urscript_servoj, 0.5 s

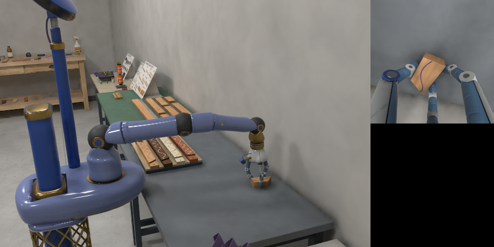R joints 22 78 43 34 -44 73 -74, 718 -129 32, 7 -2 -100, 25 97 0, 50, tips 0 -41 151, 25 15 150, -24 15 150. Torso joints 583. Base. Camera -59 -1449 807, 30 90 -32, 94 -33 -3
servoj([0.3838, 1.3562, 0.7477, 0.5869, -0.7735, 1.2827, -1.2978])
rq_move(165)
set_thumb([0.000, -0.041, 0.151])
set_index([0.025, 0.015, 0.150])
set_middle([-0.024, 0.015, 0.150])
set_torso([0.583])
set_base([0.000, 0.000, 0.0000])

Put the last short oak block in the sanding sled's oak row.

servoj([0.4070, 1.2194, 0.7556, 0.6988, -0.7337, 1.3257, -1.2278])
rq_move(192)
set_thumb([0.000, -0.035, 0.150])
set_index([0.024, 0.012, 0.149])
set_middle([-0.022, 0.013, 0.150])
set_base([0.000, 0.000, -0.0001])
